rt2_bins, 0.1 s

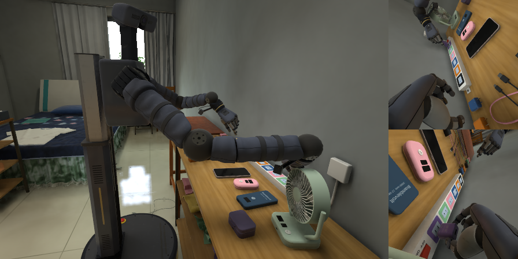R 661 -409 80, 54 1 -84, -1 100 0, 12, tips 15 32 123, 14 74 124, 7 45 62, -10 43 56, -22 42 51. L 574 17 138, 49 10 -86, -21 98 0, 27, tips 15 -17 125, 15 -76 125, 7 -43 74, -10 -40 66, -22 -39 59. Base. Camera 139 -950 442, 21 94 -28, 98 -21 3

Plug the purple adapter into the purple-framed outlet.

0 128 126 128 128 128 128 254 128 128 128 128 128 128 128 128 128 128 128 128 128 128 128 128 128 128 128 128 128 182 128 128 128 128 128 128 128 128 128 128 128 128 128 128 128 128 128 128
